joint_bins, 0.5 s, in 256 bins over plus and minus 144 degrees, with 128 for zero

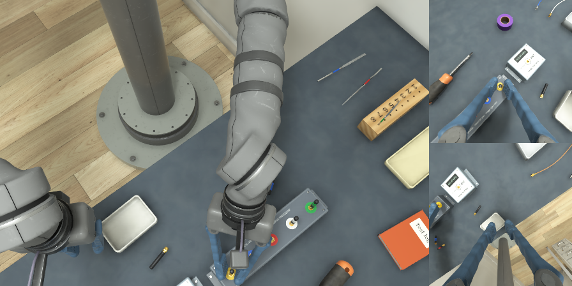R joints 66 36 -49 78 119 -141 105, 620 -305 156, 0 0 -100, -34 -94 0, 22. L joints 71 -13 -60 26 72 -66 7, 764 -115 69, 41 -32 -86, -70 -71 -6, 14. Camera 801 -167 821, -33 18 -93, 48 88 0

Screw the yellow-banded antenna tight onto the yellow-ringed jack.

128 128 128 128 128 128 128 44 128 124 122 128 115 124 185 30
